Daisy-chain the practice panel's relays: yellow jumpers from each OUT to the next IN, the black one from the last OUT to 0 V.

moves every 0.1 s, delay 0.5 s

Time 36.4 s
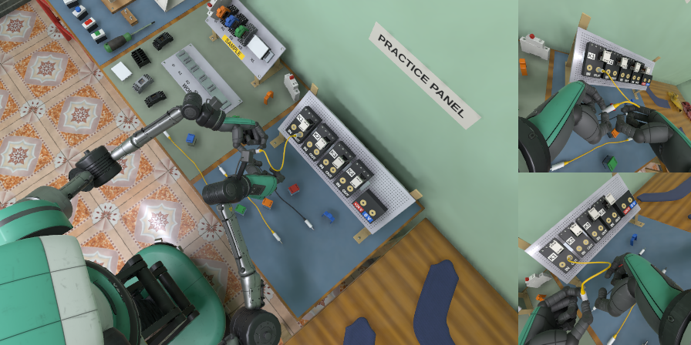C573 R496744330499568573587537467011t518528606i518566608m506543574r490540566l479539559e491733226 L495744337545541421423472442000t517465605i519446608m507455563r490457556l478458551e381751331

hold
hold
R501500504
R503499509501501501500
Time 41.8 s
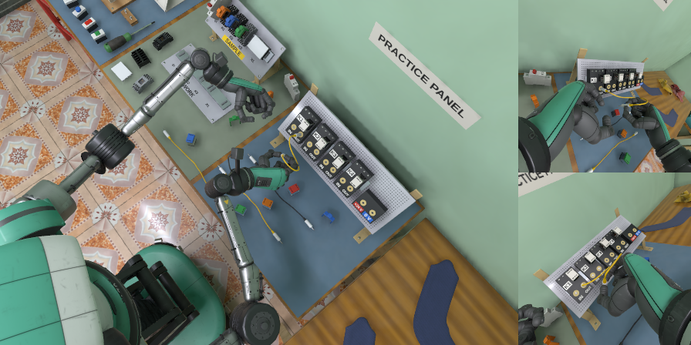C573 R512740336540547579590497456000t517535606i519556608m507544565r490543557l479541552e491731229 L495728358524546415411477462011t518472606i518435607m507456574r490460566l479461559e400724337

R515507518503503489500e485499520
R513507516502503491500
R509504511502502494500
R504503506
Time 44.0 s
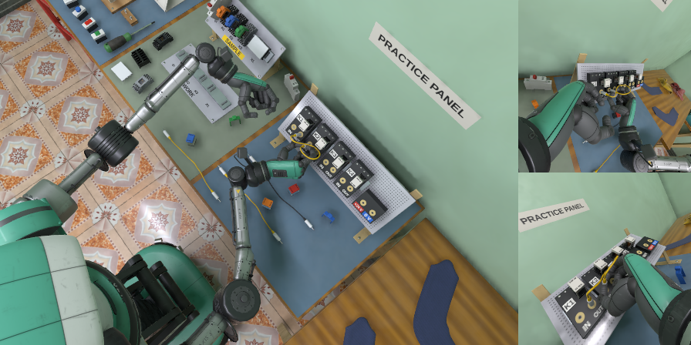C573 R528747346560518578579469446000t517535606i519556608m507544565r490543557l479541552e480734240 L496728359524547415410477462011t518472606i518435607m507456574r490460566l479461559e401721337

R502501501m500500499r500501499l500501499
R503503501t504524484i504477482m500501498
R504505502t505525483r500501498
R505507503i505476481
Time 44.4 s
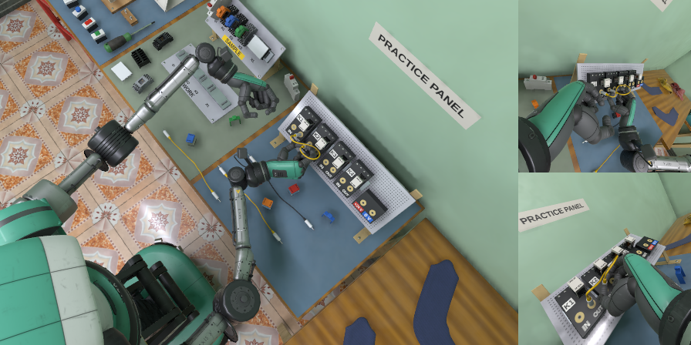C573 R528747346560518578579469446000t518535606i521555608m507544565r490542558l478541552e480734240 L496728359524547415410477462011t518472606i518435607m507456574r490460566l479461559e401721337

R504506503
R504506502
R505506503
R505506503
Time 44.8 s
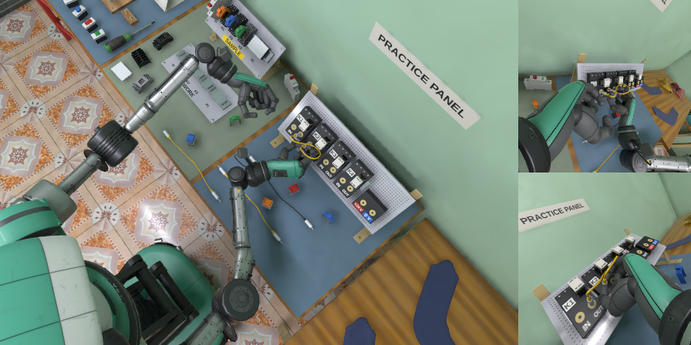C573 R528747346560518578579469446000t516535606i519555609m507545564r490542557l478541552e479734241 L496728358524547415410477462011t518472606i518435607m507456574r490460566l479461559e401721337

R504505503
hold
hold
hold
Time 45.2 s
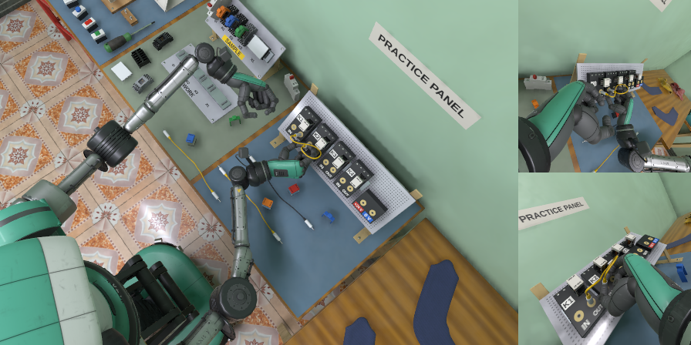C573 R529748347560517578579469446000t517536606i519556609m507545563r490543556l478542551e478734242 L496727358524547415410477462011t518472606i518435607m507456574r490460566l479461559e401721337

R500500499
R499498498
Rt504525483i506475479m500500499l500500499
hold
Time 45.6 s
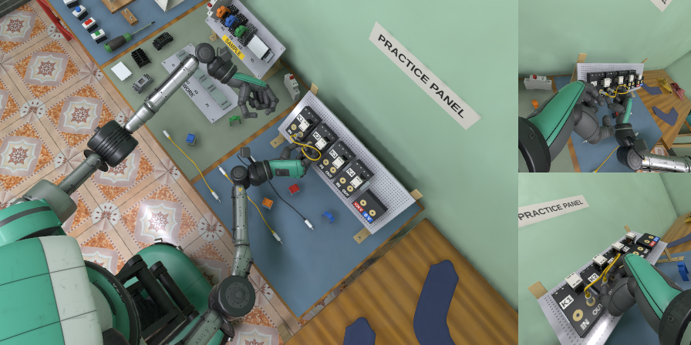C573 R530749348560518578579469446000t517536606i519556609m507545563r490543556l478542551e477734243 L496728359524547415410477462011t518472606i518435607m507456574r490460566l479461559e401721337

hold
Rt504524484i505477481m500499501l500500501
Rt503514492i503488490m500499505r500499502l501500503
Rt501501498i500502496m500501507r500498505l501498507
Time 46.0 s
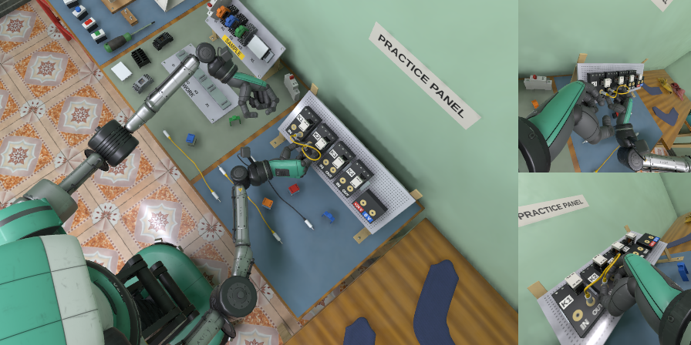C573 R530749348560518578579470446000t517535606i519556610m507545563r490543556l478542551e478734242 L496728359523547415410477462011t518472606i518435607m507456574r490460566l479461559e401721337

Rt501496501i500507498m500499509r500498509l501498504
Rt501495502i499508499l500499502
Rt500495501l500500502
Rt500498499i499502500m500500502r500500502
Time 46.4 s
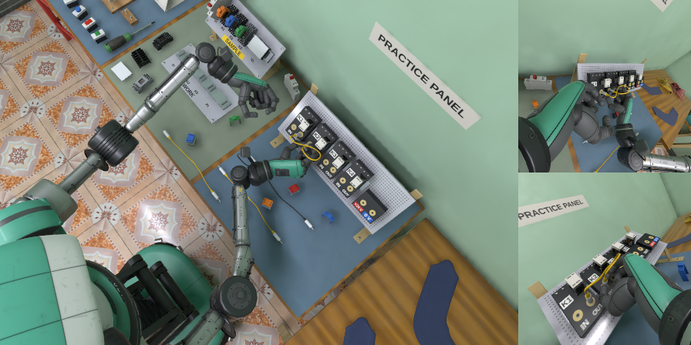C573 R530749348560518578579469446000t517535607i518556610m507544564r490542557l478542552e478734242 L496728359523547415410477462011t518472606i518435607m507456574r490460566l479461559e401721337

Rt500500499i500499500
R498499499t500498499i500502500l501500501 L499500500501500500500
R496499496l501500501 L496502498504499501500
R494498490500500501500 L492505495507499503500
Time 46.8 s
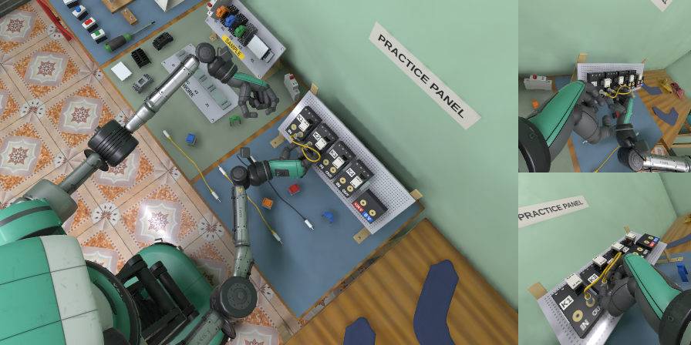C573 R529749347560518578579469446007t518531608i518563608m507543573r490540565l478540557e478734242 L496728359523547415410477462011t518472606i518435607m507456574r490460566l479461559e401721337

R490496484499499501500 L488507492511498504500
R489495476497498503500l500499501 L485509490515498505500
R490493467494497506500e528500464 L484511488516498506500
R492493458491496509500e531497456 L484511488516498506500
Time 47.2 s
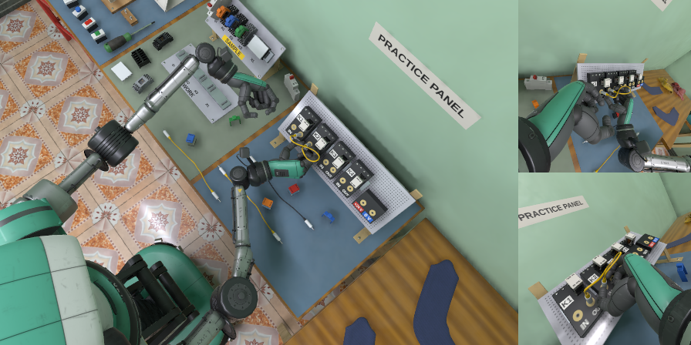C573 R529749347560518578579470446010t518529606i518565608m507544574r490540566l479540558e479734241 L495728359524549416411477461011t518472606i518435607m507456574r490460566l479461559e400723337

R495496451489495511500e529496449 L484511488516499506500
R498499448487495512500e525495446 L483512488516499506500
R500501448486494512500e520492446 L483511488516498506500
R501504448486494512500e516490446 L483512488516498506500
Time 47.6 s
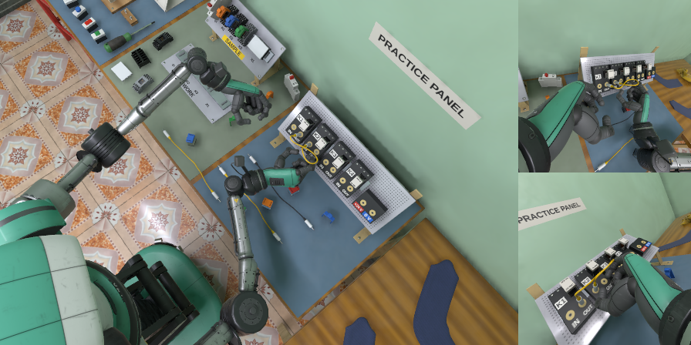C573 R524747337557525578582471450011t518528606i518566608m507544574r490540566l479539559e488736229 L489733355522567429414479454011t518472606i518435607m507456574r490460566l479461559e391730340

R502504447487494513500e512487446 L484512489516499506500
R502504447487494513500e508484447 L484514489516499506500
R502504448487494513500e504481448 L484517489516498506500
R502504449487495512500e499480450 L483524488515498505500
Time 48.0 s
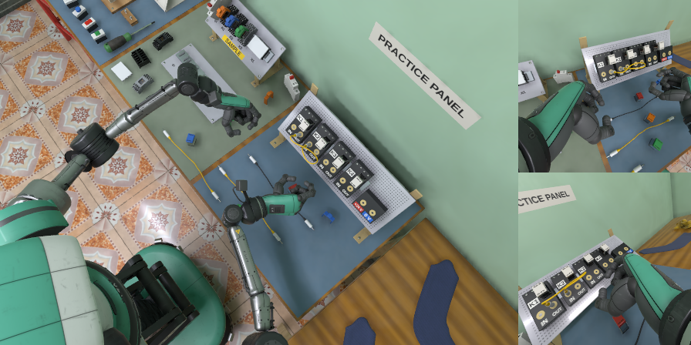C573 R522747315544548576590478462011t518528606i518566608m507544574r490540566l478539560e499734206 L482739351517584448417484447011t518472606i518435607m507456574r490460566l479461559e381734341

R502504450487495512500e496479452 L482533488515498505500
R502504458489495511500 L483538488514499505500
R501503471492496508500 L484541488513499505500
R501501485495498504500 L486534491511499504500e486505497
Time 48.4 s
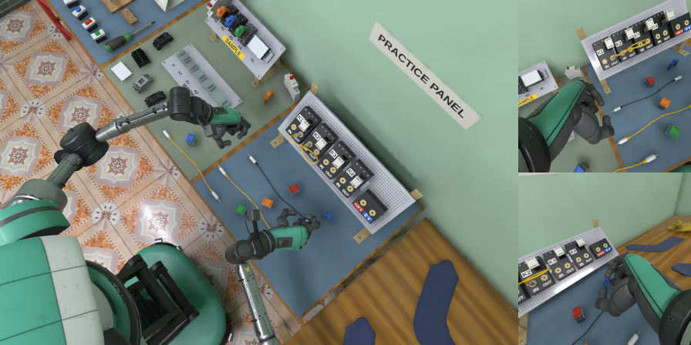C573 R522750292527568568596489473011t518528606i518566608m507544574r490540566l478539560e502727183 L475746347510595471420491441011t518472606i518435607m507456574r490460566l479461559e374736342

L490525494507499503500
R500499499 L494514497504499502500
hold
hold
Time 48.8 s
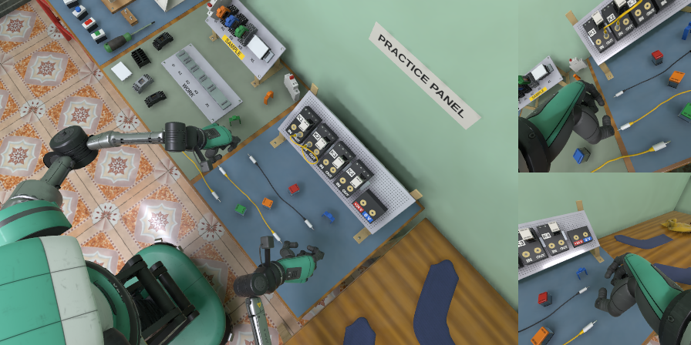C573 R521752274512581558598499481011t518528606i518566608m507544574r490540566l478539560e500720166 L467762343504600493421498438011t518472606i518435607m507456574r490460566l479461559e365740341

hold
hold
R500500500 L500505499
L499511499
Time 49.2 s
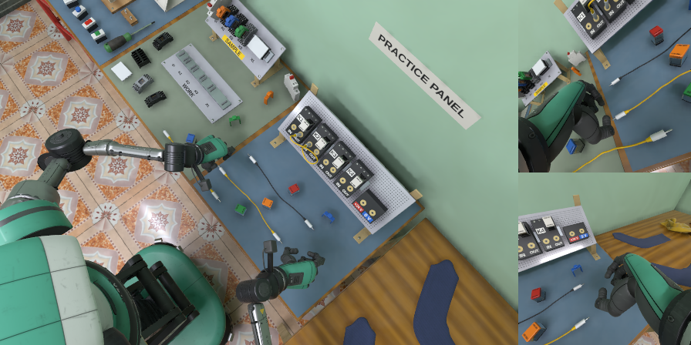C573 R522752272511582556598500481011t518528606i518566608m507544574r490540566l478539560e499719165 L464769341500600500422500437011t518472606i518435607m507456574r490460566l479461559e363741341

L499518500
L499521500
L499520500
L499518500
L499515500
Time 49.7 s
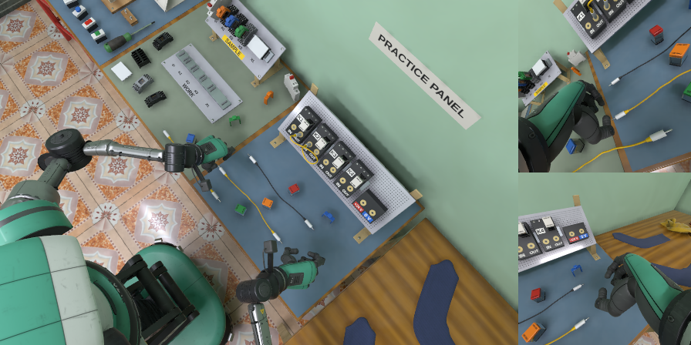C573 R522752272511582556598500481011t518528606i518566608m507544574r490540566l478539560e499719165 L464771341500600500422500437011t518472606i518435607m507456574r490460566l479461559e362742340

L500513499
L500508499
L500504500
L500504500
